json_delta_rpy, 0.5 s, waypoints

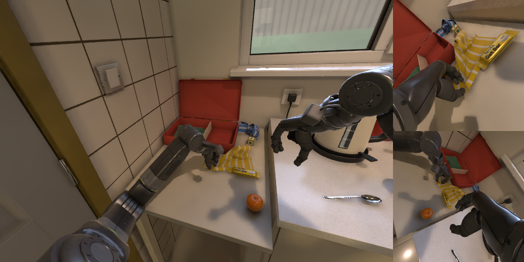R 514 142 1051, 0 0 -100, 43 90 0, 46, tips 15 17 124, 24 77 125, 6 78 125, -10 40 66, -21 39 60. L 516 413 856, 0 0 -100, -99 -14 0, 16, tips 15 -31 124, 24 -62 126, 6 -62 125, -10 -40 66, -22 -39 60. Base. Head 44 26. Camera 113 66 1338, 60 63 -50, 69 -72 -7

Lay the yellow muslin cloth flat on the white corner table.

{"right": {"position": {"x": 0.0, "y": 0.2, "z": 0.0}, "thumb": {"thumb_x": 0.0, "thumb_y": 0.1, "thumb_z": 0.0}, "index": {"index_x": 0.0, "index_y": -0.2, "index_z": 0.0}, "middle": {"middle_x": 0.0, "middle_y": -0.1, "middle_z": 0.0}, "little": {"little_x": 0.2, "little_y": 0.0, "little_z": 0.1}}, "left": {"position": {"x": -2.9, "y": 1.1, "z": 0.7}, "rotation": {"roll": 0.2, "pitch": 0.2, "yaw": 1.6}, "grip": 0.17, "thumb": {"thumb_x": -0.1, "thumb_y": -0.2, "thumb_z": 0.0}, "index": {"index_x": -0.7, "index_y": 0.6, "index_z": -0.4}, "middle": {"middle_x": 0.0, "middle_y": -0.8, "middle_z": 0.4}, "ring": {"ring_x": 0.2, "ring_y": -0.1, "ring_z": -0.3}, "little": {"little_x": 1.0, "little_y": -0.1, "little_z": -0.1}}, "head": {"pan": -0.2, "tilt": 0.0}}
